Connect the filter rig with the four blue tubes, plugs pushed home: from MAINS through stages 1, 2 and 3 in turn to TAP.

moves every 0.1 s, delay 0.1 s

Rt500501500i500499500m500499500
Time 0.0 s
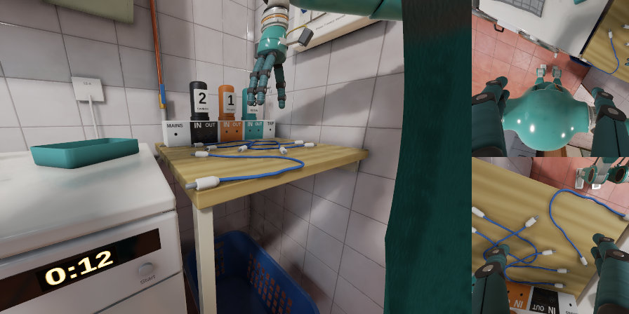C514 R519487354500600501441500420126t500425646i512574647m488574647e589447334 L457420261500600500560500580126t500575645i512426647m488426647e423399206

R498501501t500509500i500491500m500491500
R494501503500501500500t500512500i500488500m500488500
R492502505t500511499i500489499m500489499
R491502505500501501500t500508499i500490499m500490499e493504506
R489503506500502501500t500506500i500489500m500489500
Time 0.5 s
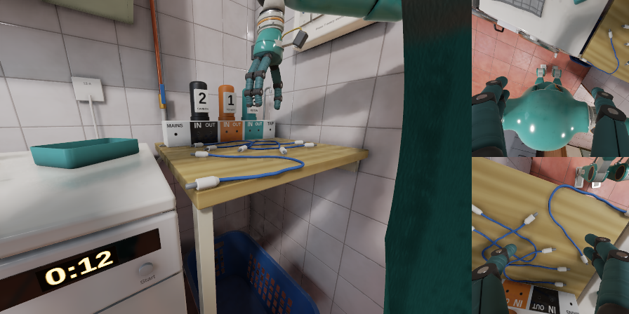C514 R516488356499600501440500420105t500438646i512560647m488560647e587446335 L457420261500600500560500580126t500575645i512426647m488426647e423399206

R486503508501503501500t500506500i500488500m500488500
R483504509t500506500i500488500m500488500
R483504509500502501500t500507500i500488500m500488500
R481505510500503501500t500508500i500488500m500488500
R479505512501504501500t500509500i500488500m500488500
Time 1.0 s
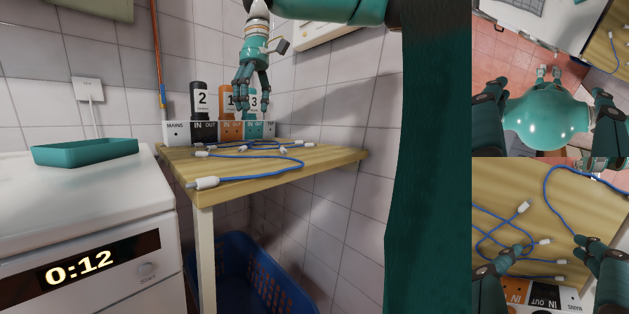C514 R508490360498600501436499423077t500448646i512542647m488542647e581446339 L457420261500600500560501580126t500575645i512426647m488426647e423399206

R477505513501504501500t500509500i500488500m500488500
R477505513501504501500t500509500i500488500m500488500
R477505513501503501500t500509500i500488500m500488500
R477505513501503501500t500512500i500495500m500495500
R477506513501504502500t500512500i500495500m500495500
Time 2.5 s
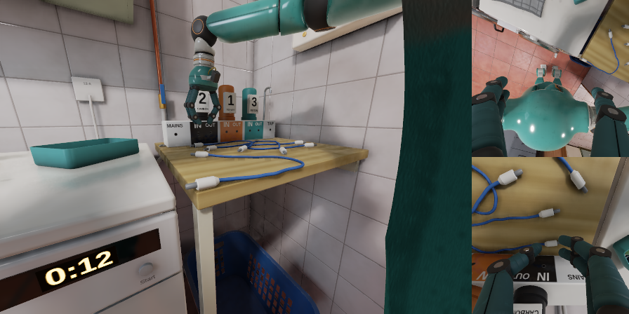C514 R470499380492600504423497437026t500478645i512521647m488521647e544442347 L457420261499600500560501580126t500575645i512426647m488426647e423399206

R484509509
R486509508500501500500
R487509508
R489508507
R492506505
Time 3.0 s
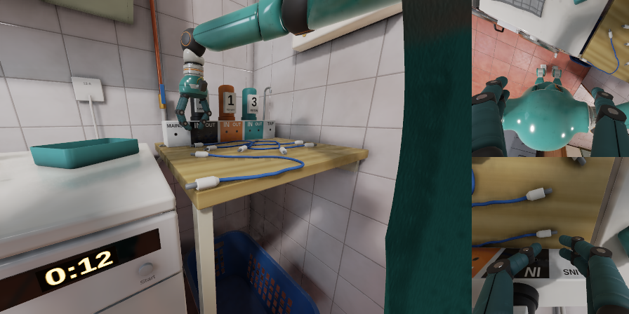C514 R461504385493600504421497438027t500477645i512521647m488521647e533443347 L457420261499600500560501580126t500575645i512426647m488426647e423399206

R495505503
R495504503
R496503502
hold
hold
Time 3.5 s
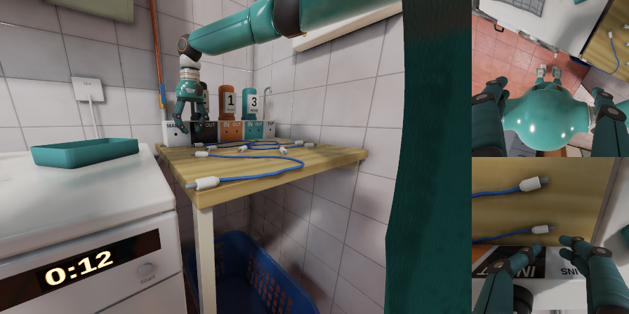C514 R459506386493600505421497438027t500477645i512521647m488521647e528445347 L457420261500600500560501580126t500575645i512426647m488426647e423399206

R500501501
R498508502
R496517503501501501500
R496524504
R498525501
R505518493
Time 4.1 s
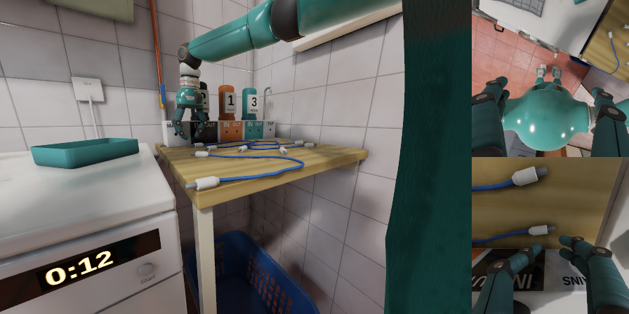C514 R457513388492599506421497439027t500477645i512521647m488521647e527447347 L457420261500600500560501580126t500575645i512426647m488426647e423399206

R511507485e518492501
R512494485e517485499
R510484489500497500500
R507484495499483499500
R506489499499467499500
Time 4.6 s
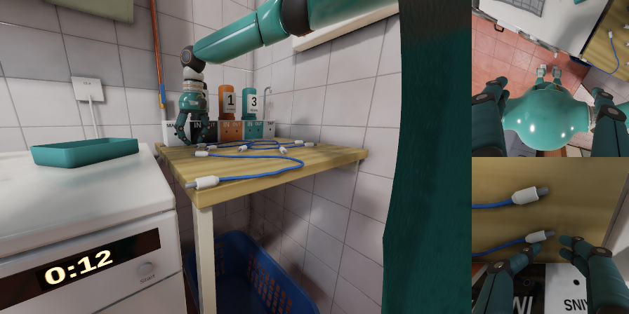C514 R462514382491599506422497438027t500477645i512521647m488521647e534443347 L457420261500600500560501580126t500575645i512426647m488426647e423399206

R506493501499457499500
R507495501500454500500
R507496501500453500500
R506497500500454499500
R506497500500454499500
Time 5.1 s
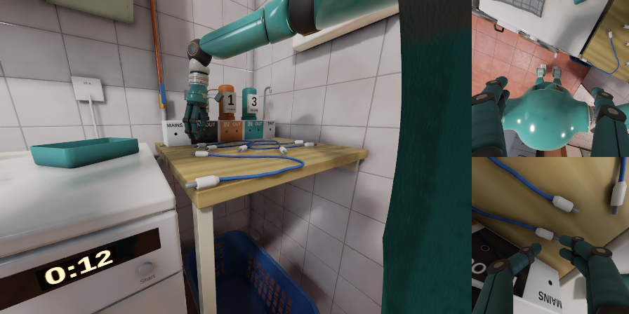C514 R465510382491600499486497401027t500477645i512521647m488521647e537443348 L457420261500600500560500580126t500575645i512426647m488426647e423399206

R506497501500454499500
R506497501500457499500
R504497500500463499500
R503498500500472500500
R502498500500481500500
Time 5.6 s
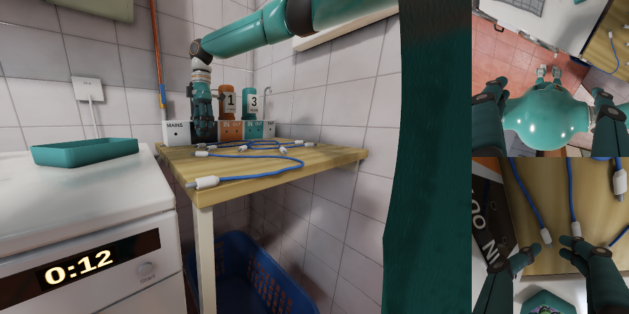C514 R468508382496600493561497421027t500477645i512521647m488521647e535444348 L457420261500600500560501580126t500575645i512426647m488426647e423399206

R501499501500491500500
R500500500500497500500
hold
hold
R500507503500499500500
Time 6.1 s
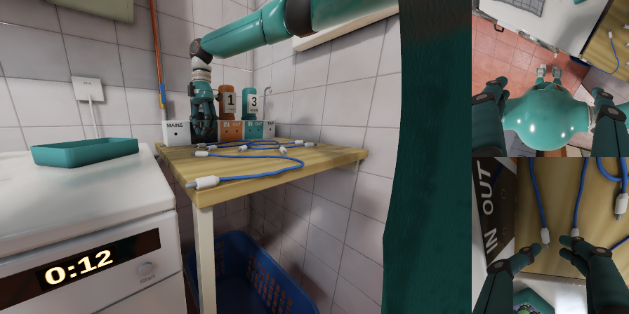C514 R469508382497600493574498433027t500477645i512521647m488521647e535444348 L457420261500600500560501580126t500575645i512426647m488426647e423399206

R500514505500497500500
R500519505500497500500
R499521504500498500500
R500519503
R500513501500499500500
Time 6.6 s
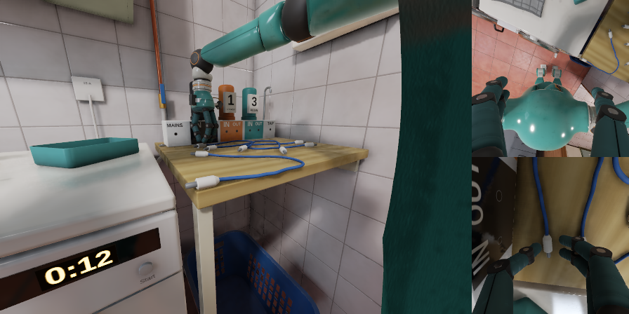C514 R469515384497600492576497436027t500477645i512521647m488521647e533447348 L457420261500600500560501580126t500575645i512426647m488426647e423399206

R500507500
hold
hold
hold
R500502499t500504501i500495500m500495500
R500501499
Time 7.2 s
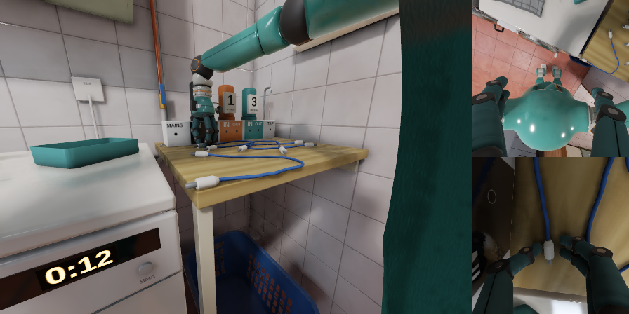C514 R469518385497600493577498436026t500478645i512522646m488521647e532448349 L457420261500600500560500580126t500575645i512426647m488426647e423399206

Rt500504500i500495500m500495500
Rt500506500i500495500m500495500
Rt500506500i500495500m500495500
Rt500505500i500495500m500495500
Rt500501500i500495500m500499500
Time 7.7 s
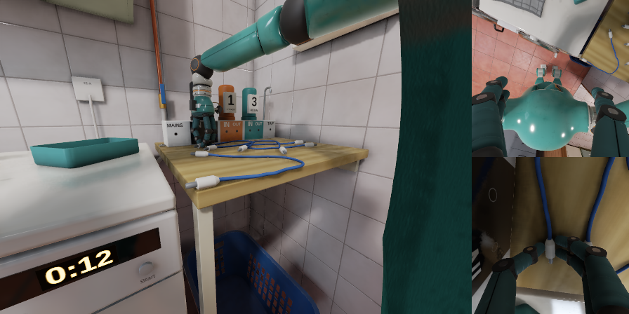C514 R468518385497600493577498436013t500484646i512514647m488514647e533448348 L457420261500600500560500580126t500575645i512426647m488426647e423399206

Ri500495500
Rt500514494i500492496m500490496
R501502500t500526487i500483492m500480491
Rt500534480i500477487m500474487
Rt500532481i500476487
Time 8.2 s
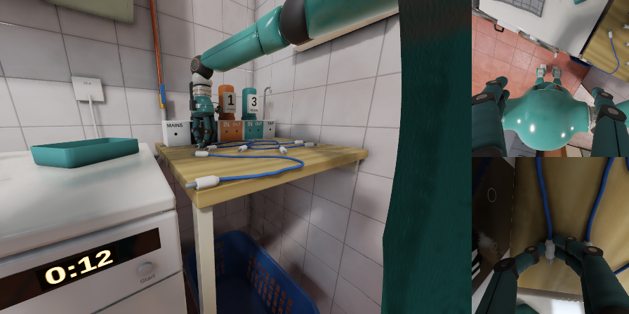C514 R469518384497600493577498436008t500486645i512511646m488512647e533448348 L457420261500600500560500580126t500575645i512426647m488426647e423399206

Rm500474487
hold
hold
R502492499
R502482498500501499500
R504470499500505500500
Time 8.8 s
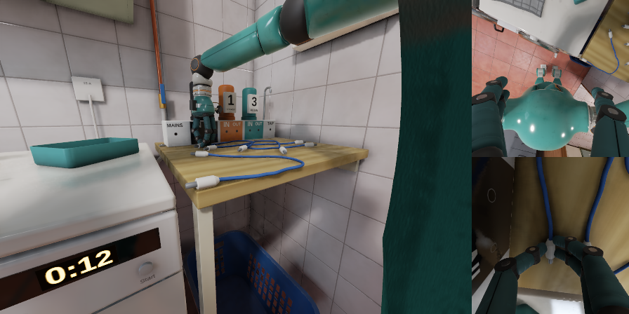C514 R469517384497600492577497436007t500487645i512511646m488512646e533447348 L457420261500600500560501580126t500575645i512426647m488426647e423399206

R508465501500510500500
R515473506500520500500
R520485511500530500500
R523492514500534501500
R523495515501535501500
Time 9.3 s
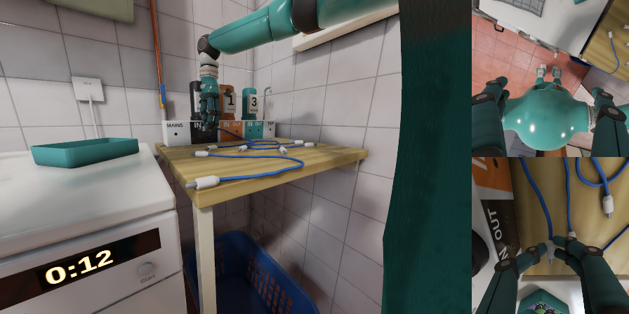C514 R475503387495600494555497417007t500487645i512511646m488512646e539443348 L457420261500600500560500580126t500575645i512426647m488426647e423399206

R522497515501535500500
R521498514500535500500
R521500515501535500500
R522500515501535500500
R522500515501536500500
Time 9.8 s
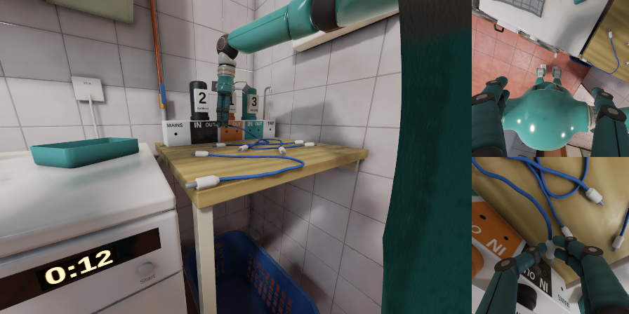C514 R487501395492600499493499400007t500487645i512511646m488512646e549442347 L457420261500600500560500580126t500575645i512426647m488426647e423399206

R522500515501536500500
R525504516501535500500
R527508518501534500500
R526511518500530499500
R521513517500524499500
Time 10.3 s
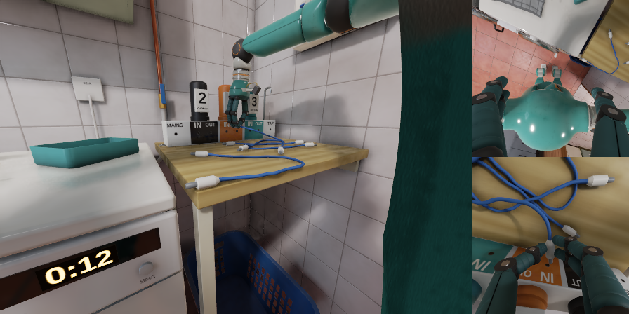C514 R500503404493600506433500426007t500487645i512511646m488512646e556443347 L457420261500600500560500580126t500575645i512426647m488426647e423399206

R510512515501514500500
R500510512501505500500
R497505506
R498502502
hold
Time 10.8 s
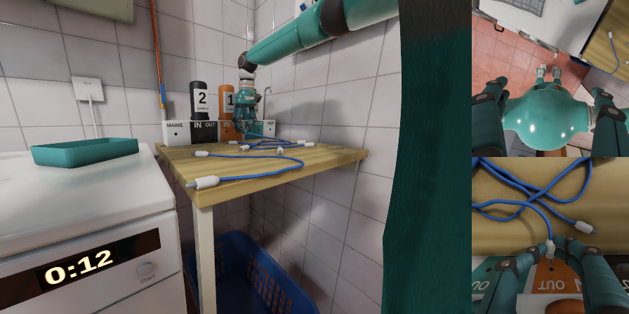C514 R504508411495600508418500443007t500487645i512511646m488512646e553444348 L457420261500600500560501580126t500575645i512426647m488426647e423399206

hold
hold
R497500503
R495500506
R495500506500501500500
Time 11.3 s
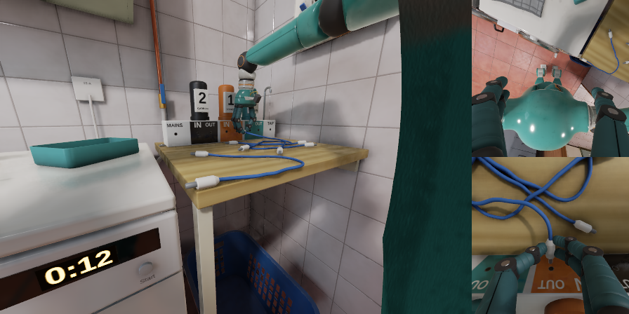C514 R504509412495600508418500443007t500487645i512511646m488512646e552444348 L457420261500600500560501580126t500575645i512426647m488426647e423399206

R497499505
R497499505
R497500505
R497500505
R497500505
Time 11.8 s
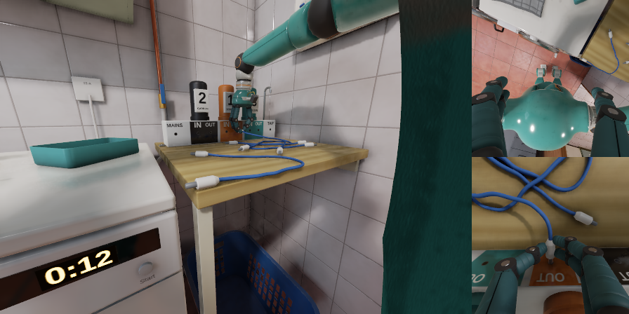C514 R502509415495600508417500444007t500487645i512511646m488512646e546445348 L457420261500600500560501580126t500575645i512426647m488426647e423399206

hold
R498500503
hold
R499500502501500501500
hold
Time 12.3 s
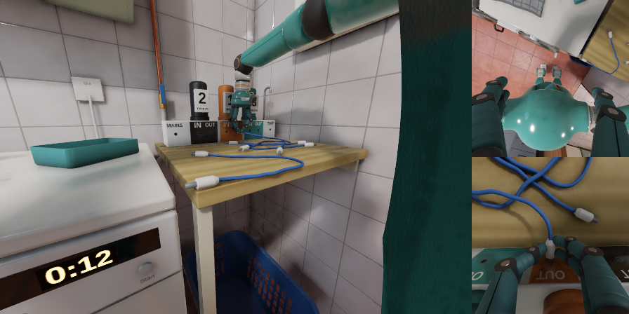C514 R501509416495600507417500444007t500487645i512511646m488512646e544445349 L457420261499600500560500580126t500575645i512426647m488426647e423399206

hold
R497499504
R496499507
R495500508
R494500509
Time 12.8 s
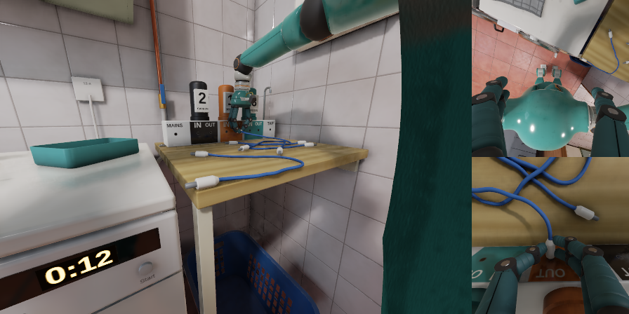C514 R500509417495600507418500443007t500487645i512511646m488512647e541446349 L457420261499600500560500580126t500575645i512426647m488426647e423399206

R494500509
R495500508501500500500
hold
hold
R498499504
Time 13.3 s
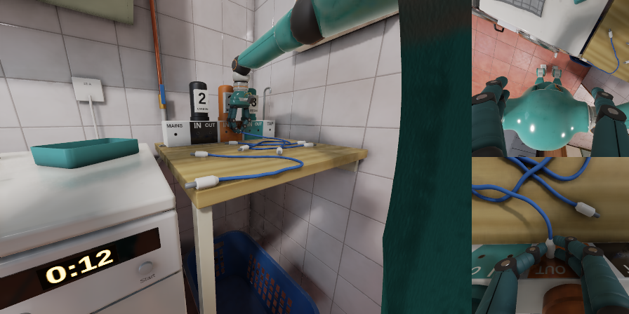C514 R500509418496600507418500443007t500487645i512511646m488512647e538447349 L457420261499600500560500580126t500575645i512426647m488426647e423399207

R499499502
R500499500
R500499499
R500500499
hold
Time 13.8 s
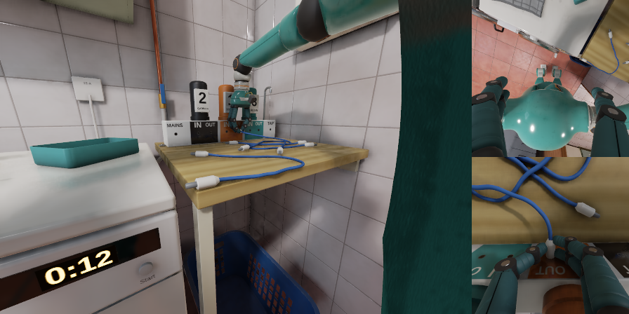C514 R500509417495600508418500443007t500487645i512511646m488512647e542446349 L457420261500600500560501580126t500575645i512426647m488426647e423399206

R500499499
hold
Rt500530482m500475487
Rt500522488i500484492m500482491
R500499500t500505496i500499497m500497497
Rt500492500i500509500m500508500
R500498500t500490501i500510501m500509500
R501491498t500490501i500510501m500509500
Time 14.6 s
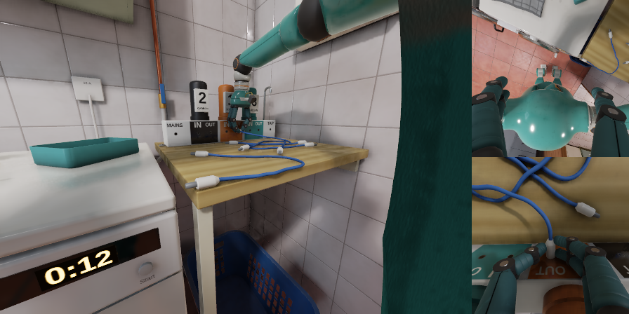C514 R500509417495600508418500443012t500485644i512514645m488515646e542446349 L457420261500600500560501580126t500575645i512426647m488426647e423399206

R503485495500499500500t500495501i500504501m500504501
R503480489499492500500t500499500i500501500m500501500
R501480484499482500500
R496492481499471500500
R492506480498462500500
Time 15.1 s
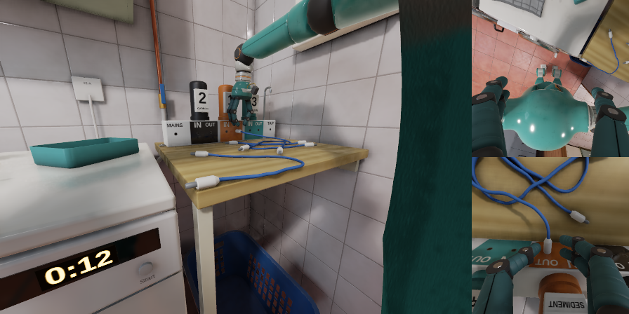C514 R501500413494600507426500433028t500477645i512522647m488522646e548443348 L457420261500600500560501580126t500575645i512426647m488426647e423399206

R491512480498458500500
R491512480498458500500
R491510482498463500500
R492509485498469500500
R495507490499477500500
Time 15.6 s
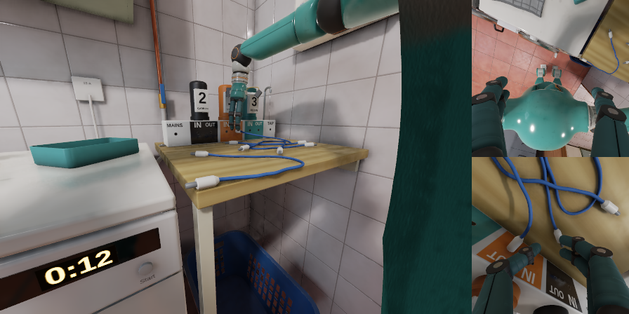C514 R496505402492600499489498401028t500477645i512522647m488522646e551443348 L457420261500600500560501580126t500575645i512426647m488426647e423399206

R497504494500485500500
R499502497500493500500
hold
R500500500
hold
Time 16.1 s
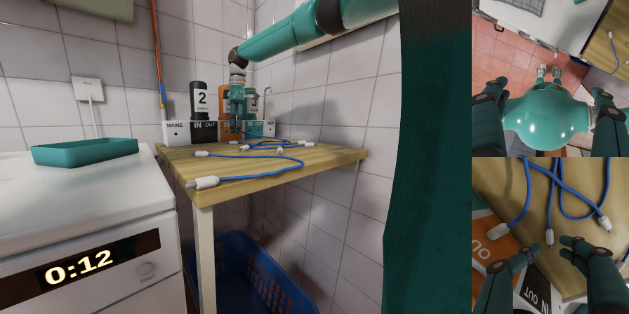C514 R495507399493600496514497401028t500477645i512522647m488522646e551443348 L457420261500600500560501580126t500575645i512426647m488426647e423399206

R500501500
R501507500
R502514500500500499500
R502519500
R501521500
R501519500
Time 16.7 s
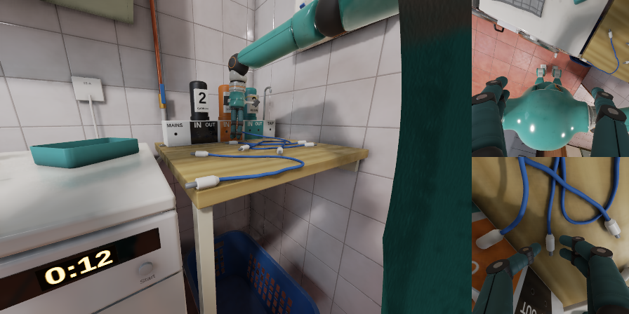C514 R495513399494600496513497401028t500477645i512522647m488522646e551444348 L457420261500600500560501580126t500575645i512426647m488426647e423399206

R500513500
R500507500
hold
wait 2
Rt500504500i500495500m500496500
hold
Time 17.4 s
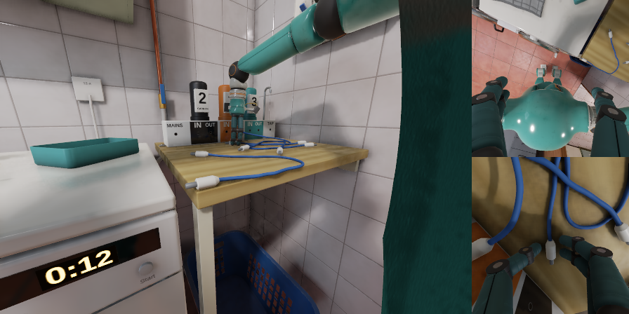C514 R496518399493600497513498401027t500477645i512522646m488522646e551445348 L457420261500600500560500580126t500575645i512426647m488426647e423399206

Ri500495500m500496500
Rt500504500i500495500m500496500
Ri500495500m500496500
Rt500504500i500495500m500496500
Rt500504500i500495500m500496500
